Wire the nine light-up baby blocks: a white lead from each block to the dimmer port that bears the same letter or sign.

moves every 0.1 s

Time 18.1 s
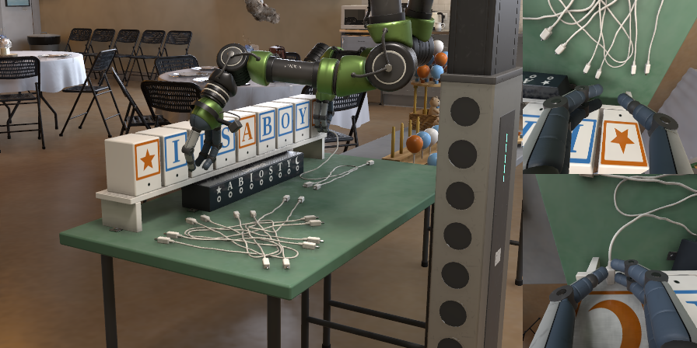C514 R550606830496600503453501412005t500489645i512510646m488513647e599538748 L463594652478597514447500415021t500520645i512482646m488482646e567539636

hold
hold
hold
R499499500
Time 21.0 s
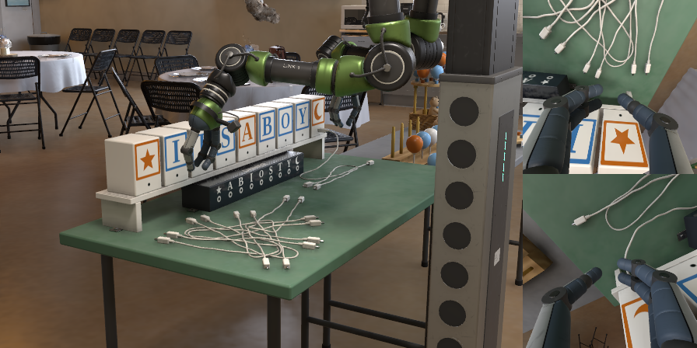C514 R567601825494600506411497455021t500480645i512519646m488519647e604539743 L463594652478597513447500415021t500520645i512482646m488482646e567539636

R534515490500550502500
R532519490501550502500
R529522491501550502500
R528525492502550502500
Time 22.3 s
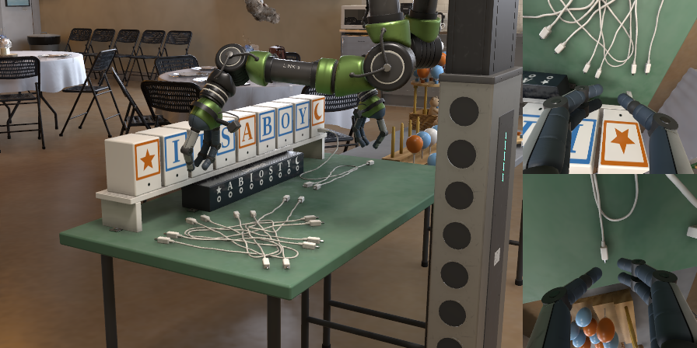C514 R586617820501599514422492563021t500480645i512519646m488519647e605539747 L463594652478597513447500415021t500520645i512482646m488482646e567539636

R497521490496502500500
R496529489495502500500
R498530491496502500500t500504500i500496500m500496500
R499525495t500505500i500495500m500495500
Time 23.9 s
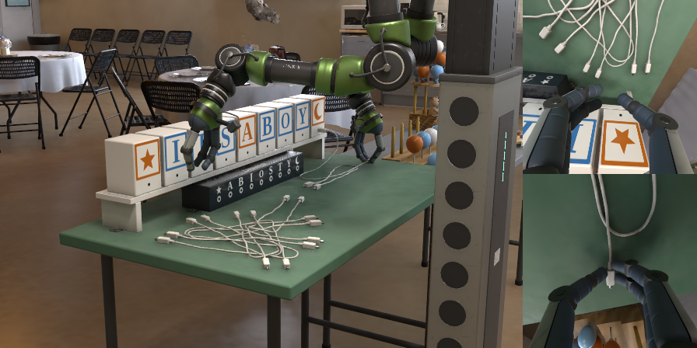C514 R584627817502600509424496565005t500489644i512510646m488512647e603538750 L463594653478597513447500415021t500520645i512482646m488482646e567539636

R501459498509500501500m500486494
R501469498508500501500
hold
R500495499
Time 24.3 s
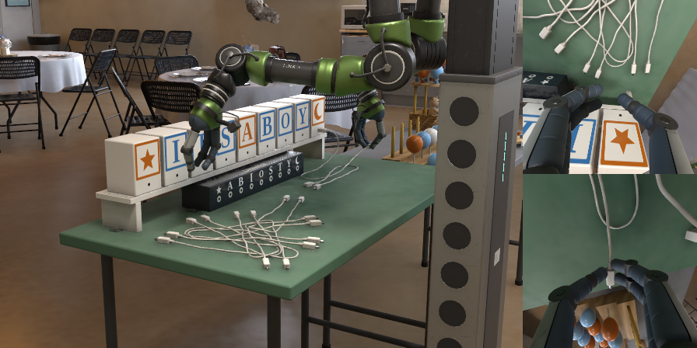C514 R585617816501598518424489565005t500489644i512510646m488512647e607540742 L463594652478597513447500415021t500520645i512482646m488482646e567539636

hold
hold
R493500491500490500500
R485500480499479501500
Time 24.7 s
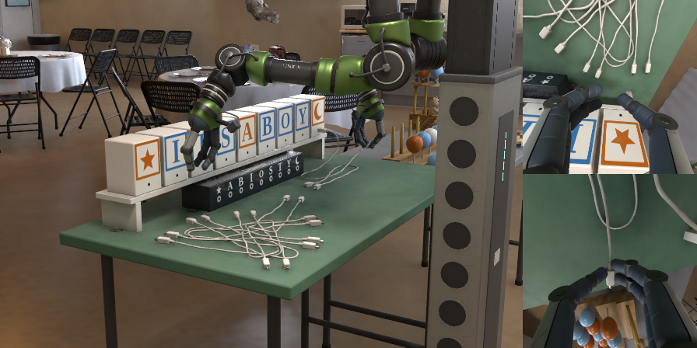C514 R584617816501598518423489563005t500489644i512510646m488512647e607540741 L463594653479597513447500415021t500520645i512482646m488482646e567539636

R475501468499468501500
R468502461499461502500
R464502457499456501500
R462502455498453501500
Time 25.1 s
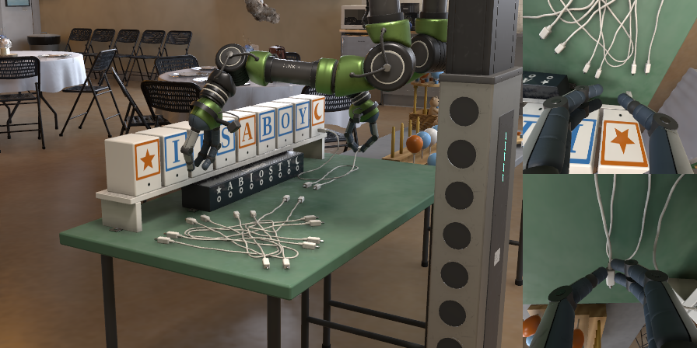C514 R574617803492598515404488524005t500489644i512510646m488512647e612540732 L463594652478597513447500415021t500520645i512482646m488482646e567539636

R461502454498451501500
R461503454497451501500
R461503454497451501500
R461503455497451501500
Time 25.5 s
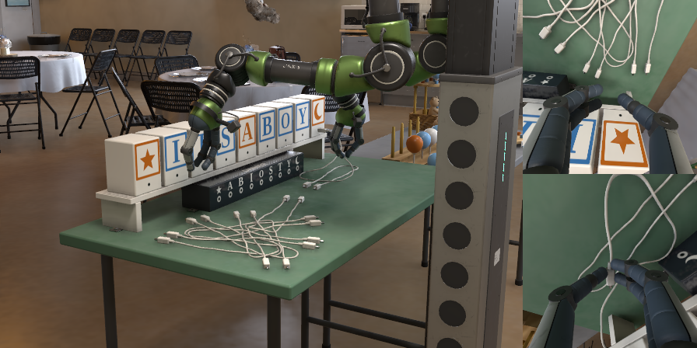C514 R560618787486599505406488467005t500489644i512510646m488512647e618540728 L463594652478597513447500415021t500520645i512482646m488482646e567539636

R458505460497451501500
R455508467498453500500
R456512482498459500500
R460515497498466500500
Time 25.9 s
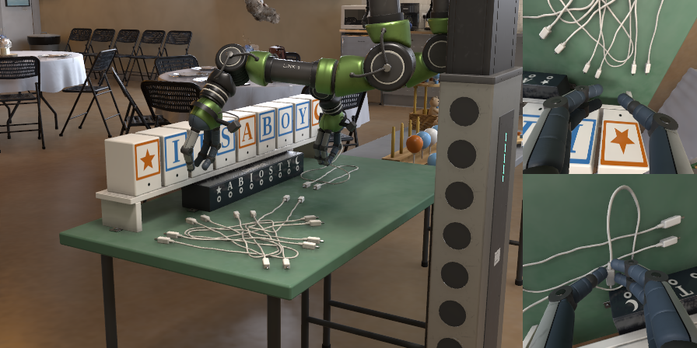C514 R545621774487599495439487422005t500489644i512510646m488512647e618540730 L463594652478597513447500415021t500520645i512482646m488482646e567539636

R469515507498479500500
R478512510499490501500
R488506507
hold
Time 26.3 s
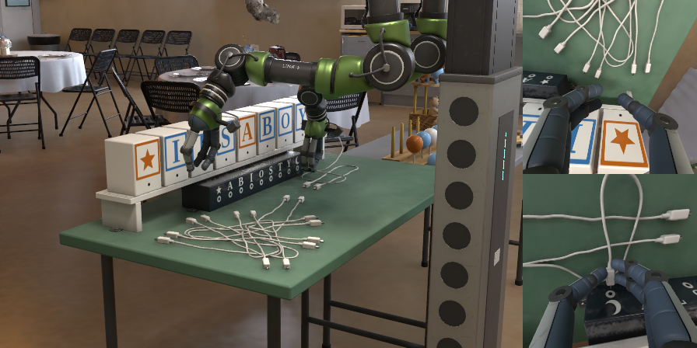C514 R536626776488599490455486412005t500489644i512510646m488512647e610540734 L462594652479597513447500415021t500520645i512482646m488482646e567539636

R500500500
hold
hold
hold
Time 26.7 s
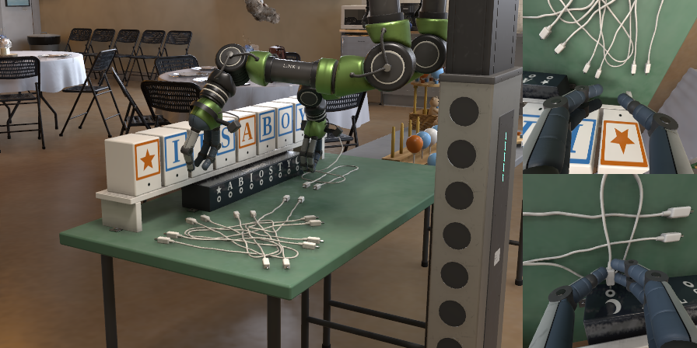C514 R536626776487599490455486412005t500489644i512510646m488512647e610540734 L463594652478597513447500415021t500520645i512482646m488482646e567539636

R499500501
R498500502
R496499503
R496499504
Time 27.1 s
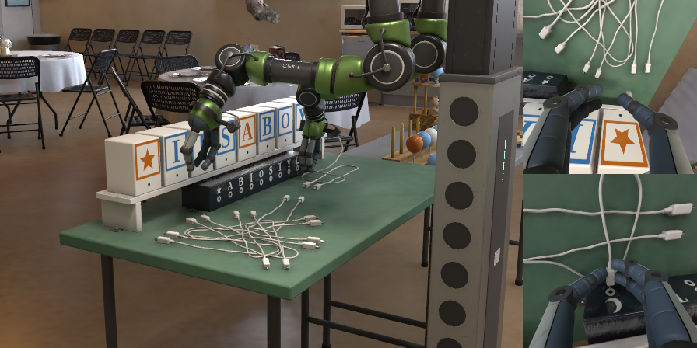C514 R535626777487599490455486412005t500489644i512510646m488512647e609540734 L463594652479597513447500415021t500520645i512482646m488482646e567539636

R495499504
R495499504
R495499504
R495499504
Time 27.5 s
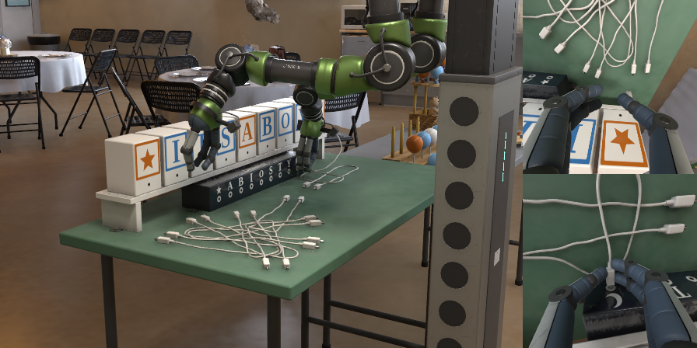C514 R533626778488599490455486412005t500489644i512510646m488512647e607540735 L463594652478597513447500415021t500520645i512482646m488482646e567539636

R494499504
R493499505
R492498506
R490498506
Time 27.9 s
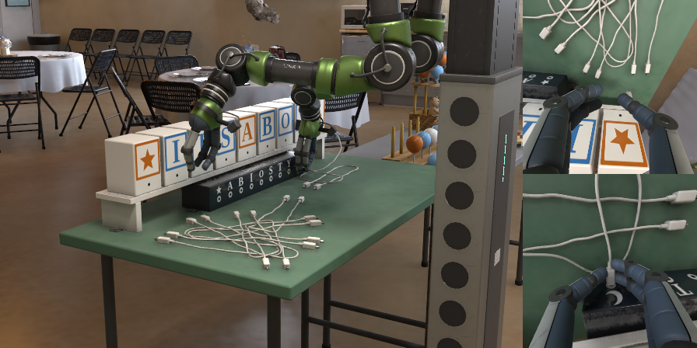C514 R532626779488599490455486412005t500489644i512510646m488513647e605540736 L463594652478597514447500415021t500520645i512482646m488482646e567539636

R491499506
R490499507
R488499508501500501500
R487499510
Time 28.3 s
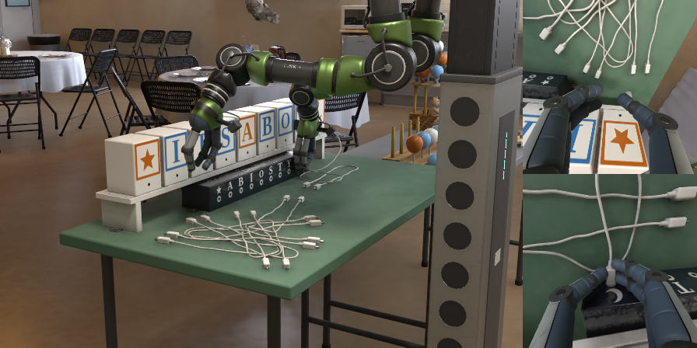C514 R531626780489599490455486412005t500489644i512511646m488513647e603540737 L463594652478597514447500415021t500520645i512482646m488482646e567539636

R500500501500500500500
R501500500501500501500
R500500500
hold
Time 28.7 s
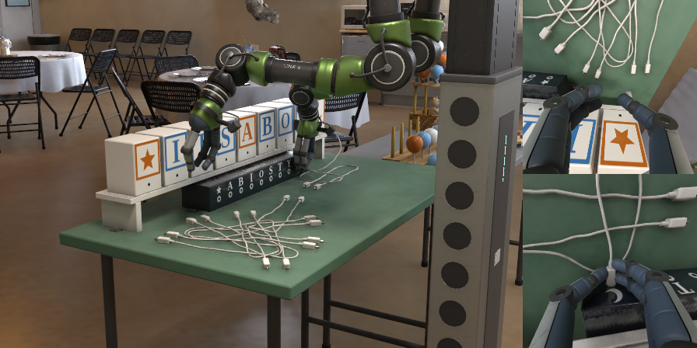C514 R531626779489599490455486412005t500490644i512511646m488513647e604540737 L463594652478597513447500415021t500520645i512482646m488482646e567539636

hold
hold
R500499501501501502500
R500499500
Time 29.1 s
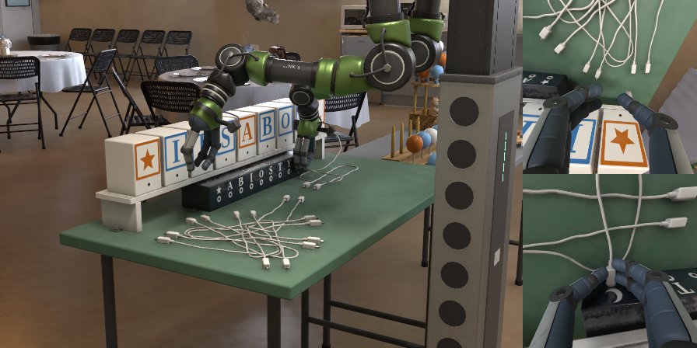C514 R531626779489599490455486412005t500490644i512511646m488513647e604540737 L463594652478597513447500415021t500520645i512482646m488482646e567539636

R501499500
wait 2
Rt500513494
Rt500508497i500493497m500490496
Rt500498500i500501499m500499498
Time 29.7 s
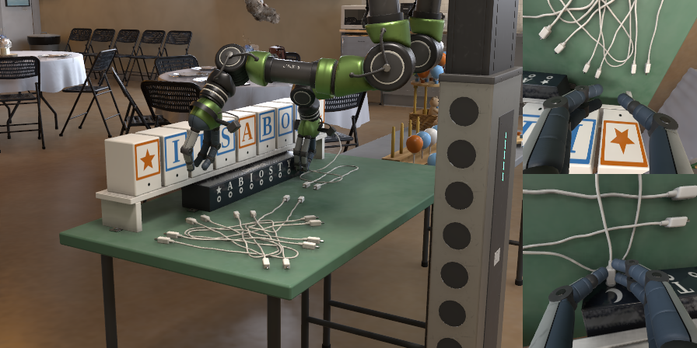C514 R531626779487599491454486412006t500489644i512511646m488513647e605540736 L463594652478597513447500415021t500520645i512482646m488482646e567539636

Rt500492501i500507500m500505499
Rt500491501i500508500m500505499
Rt500492501i500508501m500505500
Rt500496500i500504500m500503500
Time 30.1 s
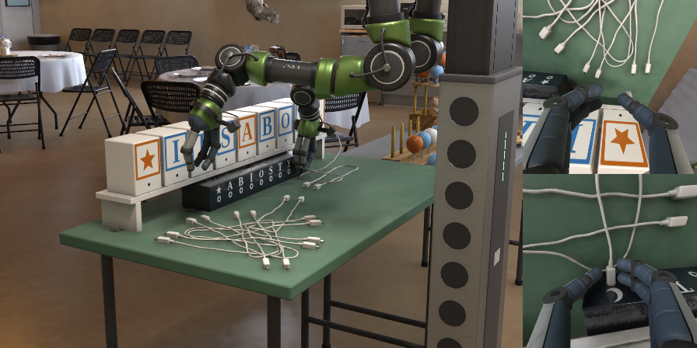C514 R531626780487599491454486412021t500480645i512519646m488518646e605540736 L463594652478597513447500415021t500520645i512482646m488482646e567539636

R501499499t500499500i500501500m500501500
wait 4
R501497499
R504486497500499500500
R506474493500496500500
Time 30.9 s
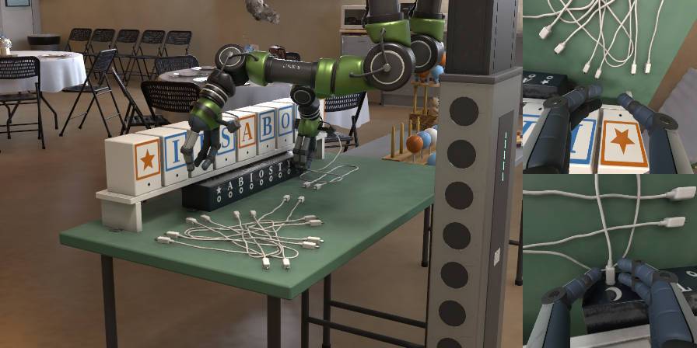C514 R532624779487599491455486412022t500480645i512519646m488519646e606540736 L463594652479597513447500415021t500520645i512482646m488482646e567539636

R507473483501481500500
R507480473502465499500
R506490466503453499500
R505496463504449500500
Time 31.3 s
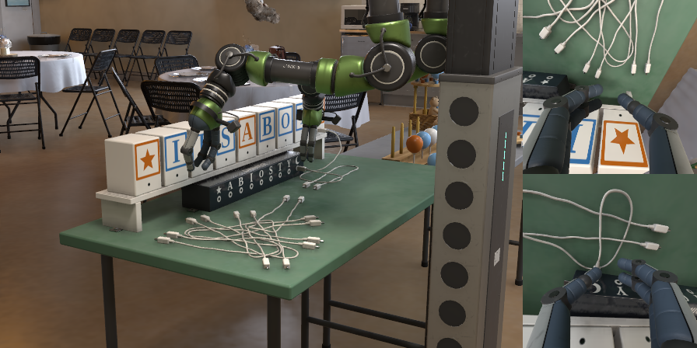C514 R534617771492599489486488402022t500480645i512519646m488519646e616540732 L463594652478597513447500415021t500520645i512482646m488482646e567539636

R505499462504448501500
R505500462503448502500
R505500461503447502500
R505500461502448503500
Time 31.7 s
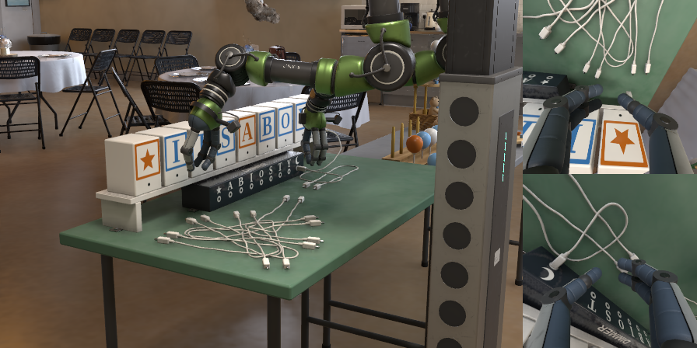C514 R536617758498600490548493412022t500480645i512519646m488519646e627539730 L463594652479597513447500415021t500520645i512482646m488482646e567539636

R504499463502450503500
R504499467501455503500
R503499478501470503500
R502500489500485502500
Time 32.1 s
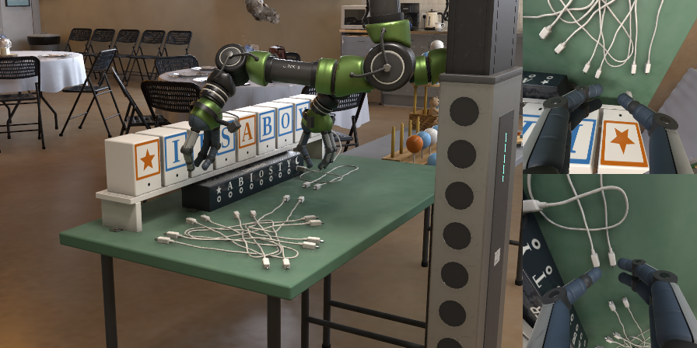C514 R538616747500600492586496449022t500480645i512519646m488519646e635537730 L463594652478597513447500415021t500520645i512482646m488482646e567539636

hold
hold
hold
R503512501
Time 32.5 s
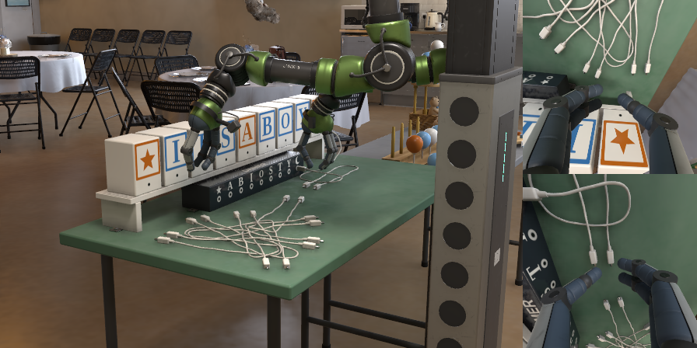C514 R538617746499600492588497453022t500480645i512519646m488519646e636537730 L463594652478597513447500415021t500520645i512482646m488482646e567539636

R504523503
R505531503
R504531502t500504500i500497500m500496500
R502526501i500496500
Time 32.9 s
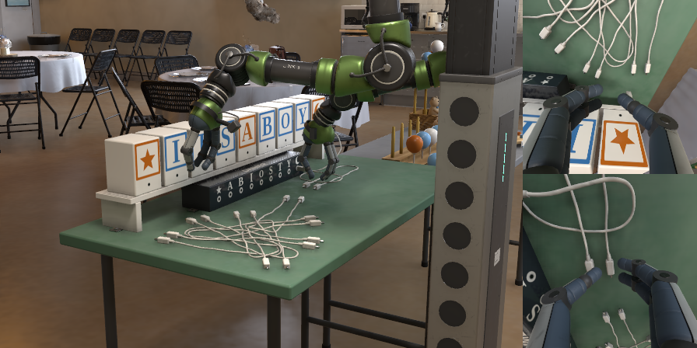C514 R539626747499600491588497453021t500480645i512519646m488518646e634537730 L463594652478597513447500415021t500520645i512482646m488482646e567539636

R501520501t500504500i500496500m500496500
R501511500500501500500t500504500i500496500m500496500
R501505500t500504500i500496500m500496500
Rt500504500i500496500m500496500
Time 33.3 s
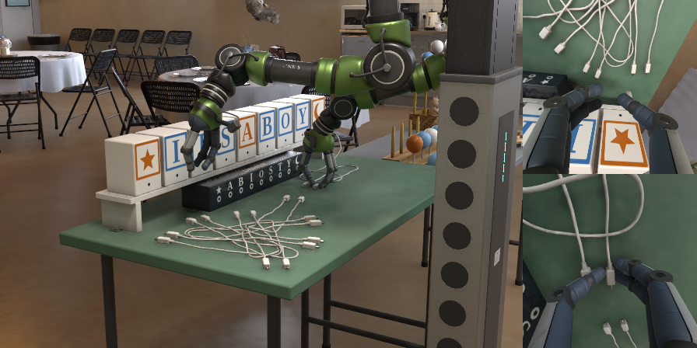C514 R539630747499600492588497452011t500485645i512514646m488514646e632538730 L463594652478597513447500415021t500520645i512482646m488482646e567539636

Ri500496500m500498500
Rt500499500i500496500m500501500
Ri500496500
Rt500503499i500498499m500496499
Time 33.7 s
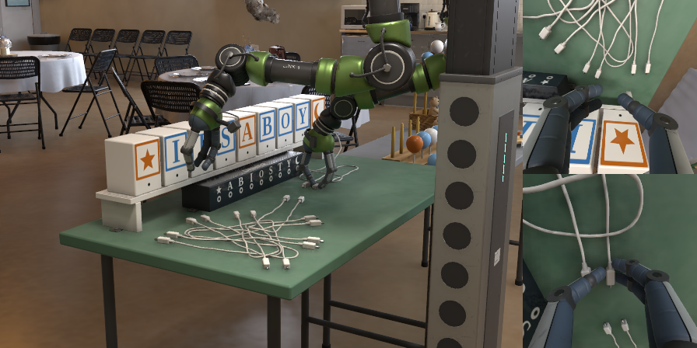C514 R539630747499600492588497452010t500486645i512511646m488514647e632538730 L463594652478597513447500415021t500520645i512482646m488482646e567539636

R502501499t500510497i500495498m500491497
R502491500t500516493i500491496m500487495
R501478500t500516493i500490496
R500464500m500487495
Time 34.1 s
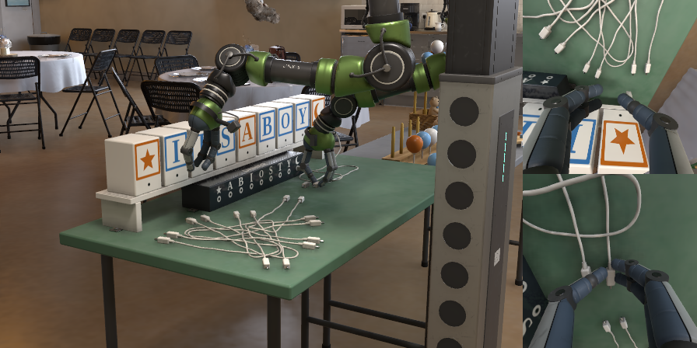C514 R539628747499600491588497452006t500489644i512510646m488513646e633537730 L463594652479597513447500415021t500520645i512482646m488482646e567539636

R501459499t500513494
R501469499
hold
hold
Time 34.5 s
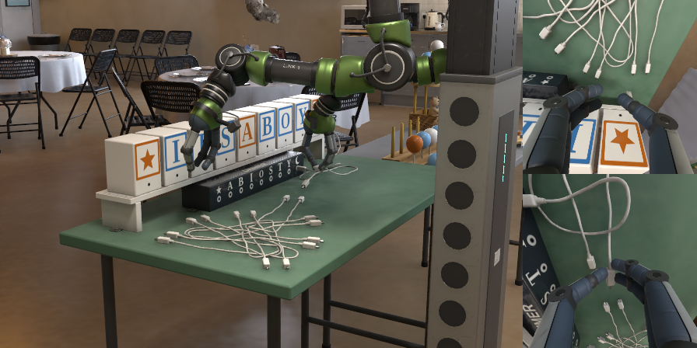C514 R539617747499600491588497452005t500489644i512510646m488513647e637536729 L463594652478597513447500415021t500520645i512482646m488482646e567539636

R501499500
hold
R502499502500501500500
R504497512500510500500
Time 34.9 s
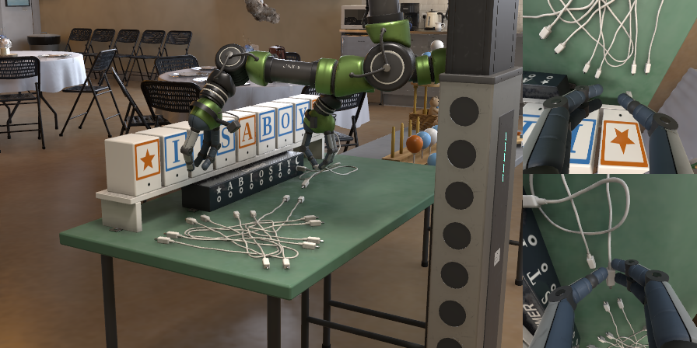C514 R539617747499600491588497452005t500489644i512510646m488513647e637536729 L463594652478597513447500415021t500520645i512482646m488482646e567539636

R508495525501520500500
R511491540501532500500
R514489550501540500500
R515487557502546500500
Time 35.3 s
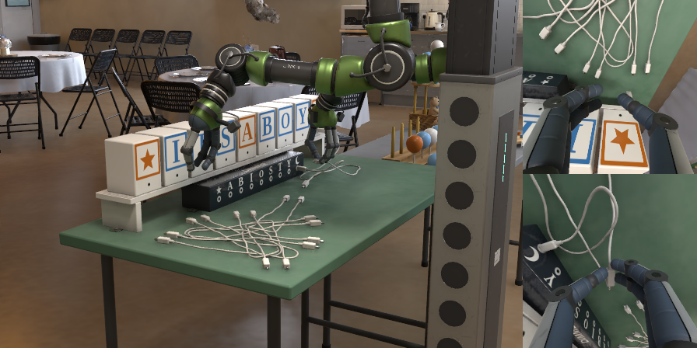C514 R542614759496600492568497426005t500489644i512510646m488513647e636536726 L463594652478597513447500415021t500520645i512482646m488482646e567539636

R517487559502549499500
R517487561502550499500
R516486562502550498500
R514487562502550498500
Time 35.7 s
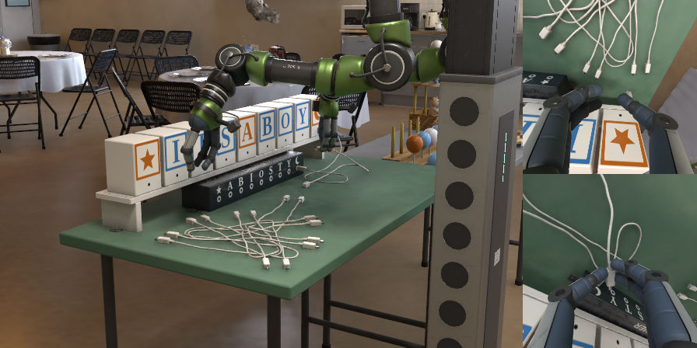C514 R547610780494600496515497401005t500489644i512509646m488513647e627538725 L463594652478597513447500415021t500520645i512482646m488482646e567539636

R508487561502549498500
R497490554502545498500
R486492546502537498500
R480496533502524498500
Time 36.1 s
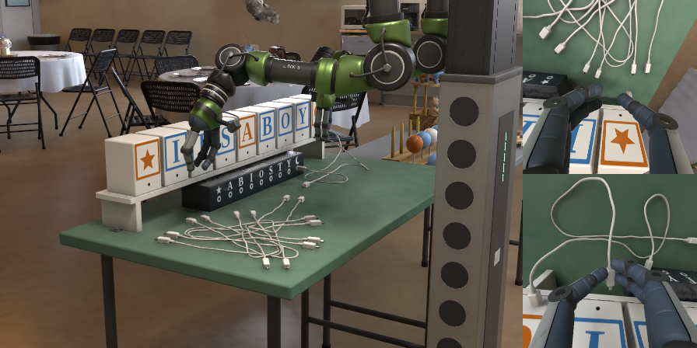C514 R546607800495600501462499408005t500489644i512509646m488513647e612540733 L463594652478597513447500415021t500520645i512482646m488482646e567539636

R480497522
R487498511
hold
R499499500500500500500
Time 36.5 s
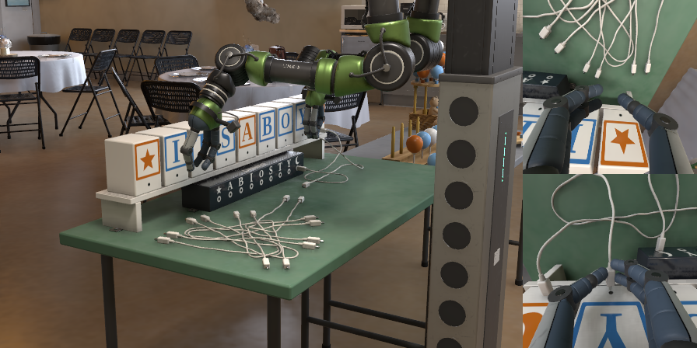C514 R540606805496600503453500412005t500489644i512509646m488513647e604540738 L463594652479597513447500415021t500520645i512482646m488482646e567539636

hold
hold
hold
R499500501
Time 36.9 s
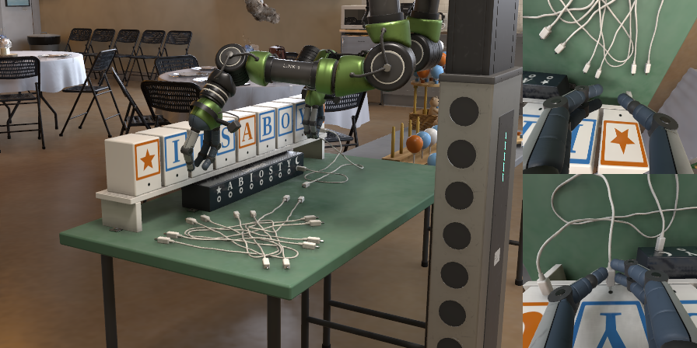C514 R540606805496600502453500412005t500489644i512509646m488513647e604540739 L463594652478597513447500415021t500520645i512482646m488482646e567539636

R498499502
R497499503
R496499503
R495499503
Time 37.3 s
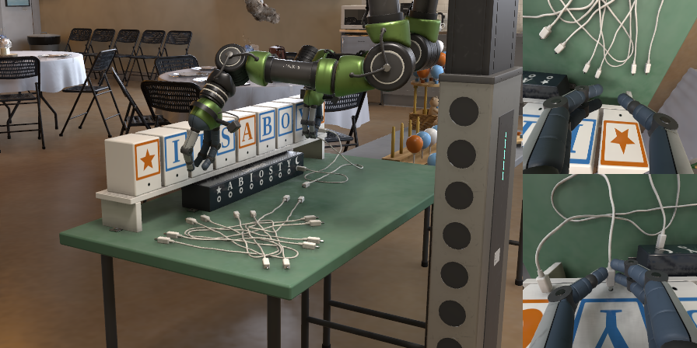C514 R539606806496600502453500412005t500489644i512509646m488513647e603540740 L463594652478597513447500415021t500520645i512482646m488482646e567539636

R495499503
R495499504
R494498504
R493498505
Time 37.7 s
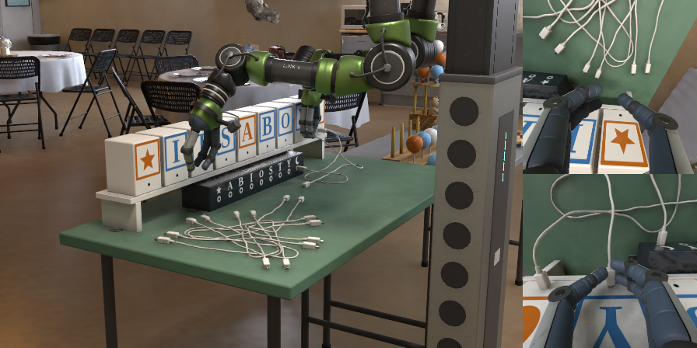C514 R538606807497600502453500412005t500489644i512509646m488513647e601539741 L463594652478597513447500415021t500520645i512482646m488482646e567539636

R492498505
R491498506
R491498506
R490498507
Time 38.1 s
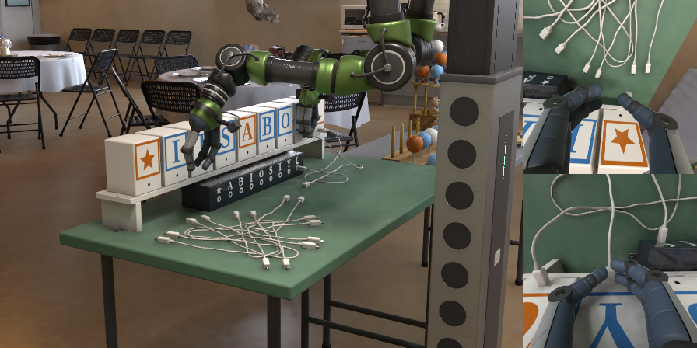C514 R536606808497600502453500412005t500489644i512509646m488513647e599539742 L463594652478597513447500415021t500520645i512482646m488482646e567539636

R489498508
R487499509
R500500500500500501500
hold
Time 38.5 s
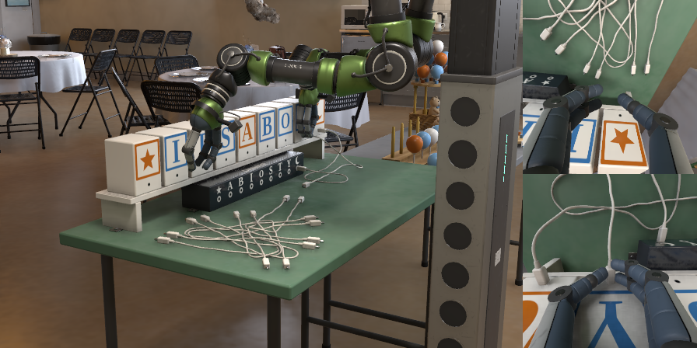C514 R536606808498600501453500412005t500489644i512510646m488513647e598539743 L463594652478597514447500415021t500520645i512482646m488482646e567539636

hold
hold
R498500500501500501500
hold
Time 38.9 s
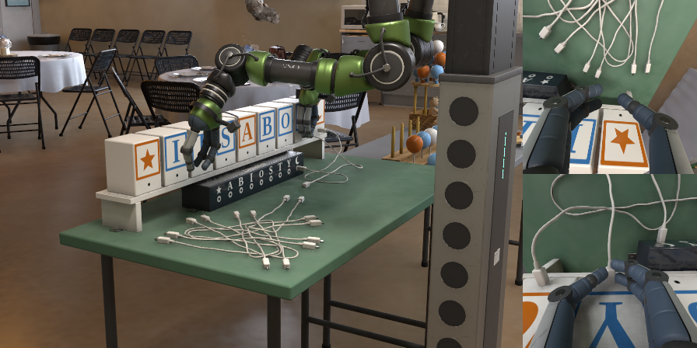C514 R536606808497600501453500412005t500489644i512510646m488513647e599539742 L463594652478597513447500415021t500520645i512482646m488482646e567539636

R499499500501500502500
hold
R500499500
hold
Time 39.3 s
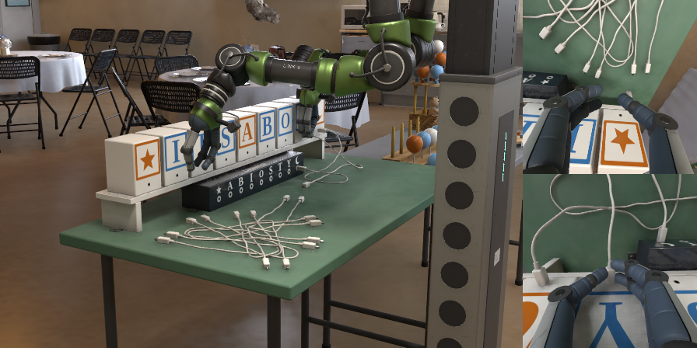C514 R536606808496600502453500412005t500489644i512510646m488513647e600539742 L463594652478597513447500415021t500520645i512482646m488482646e567539636

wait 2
Rt500511495i500492496m500488495
Rt500504498i500498498m500494497
Rt500495501i500506501m500502499
Rt500491502i500509502m500505500
Rt500491502i500509502m500506500
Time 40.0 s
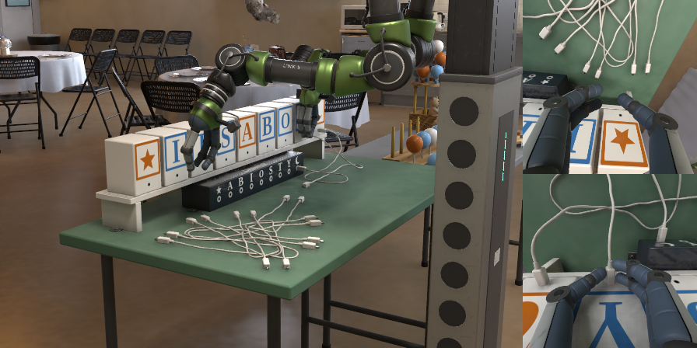C514 R536606808496600502453500412012t500485644i512514646m488515647e600539742 L463594652478597513447500415021t500520645i512482646m488482646e567539636

Ri500507501
R501499499t500498500i500503500m500502500
Ri500500499
Ri500499500
hold
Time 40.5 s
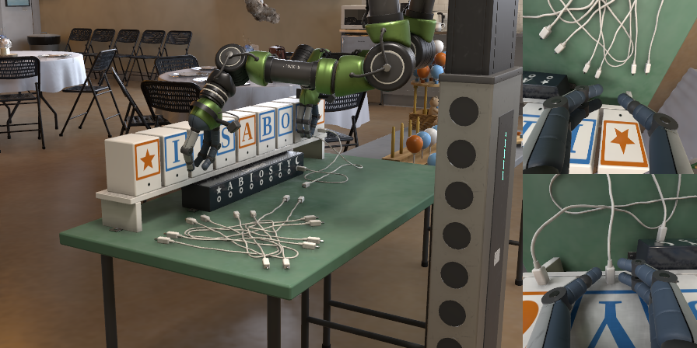C514 R536606808496600502453500412022t500480645i512519647m488519647e600539741 L463594652478597513447500415021t500520645i512482646m488482646e567539636

hold
hold
R502495497
R505484492
R505479481500493500500
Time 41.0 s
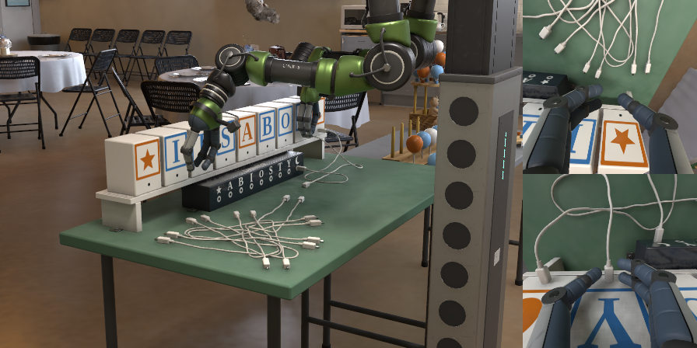C514 R537603807496600502453500412022t500480645i512519647m488519647e601539741 L463594652479597513447500415021t500520645i512482646m488482646e567539636

R501484464500479501500
R495494450500466501500
R492502443500458501500
R491508442499455501500
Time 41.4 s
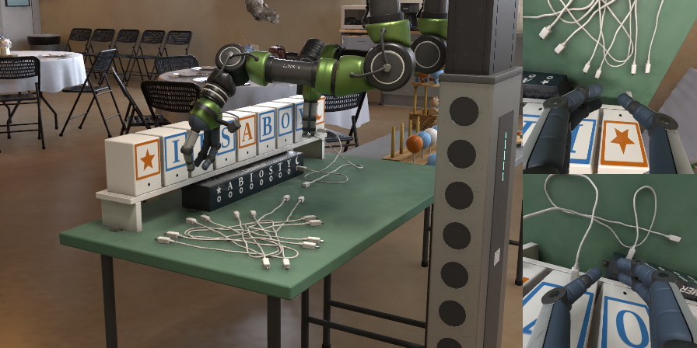C514 R536601790495600500491500400022t500480645i512519647m488519647e612540733 L463594652478597513447500415021t500520645i512482646m488482646e567539636

R491514443499453501500
R490519444499453501500
R490524445498453502500
R490525447498453502500
